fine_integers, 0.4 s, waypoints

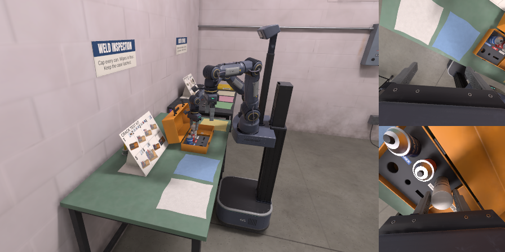R 466 153 124, 0 0 -100, 83 -55 0, 49. L 296 570 402, 0 0 -100, 36 -93 0, 110. Base. Camera 148 1643 804, 21 -89 -40, -97 -24 2
46644,15319,12423,27661,14814,-46,4941,29615,56991,40199,30848,5783,-44,11000,0,0,0

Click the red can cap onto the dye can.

46654,15330,12345,27691,14816,-54,6187,29642,57002,40174,30852,5783,-48,11000,4,6,1
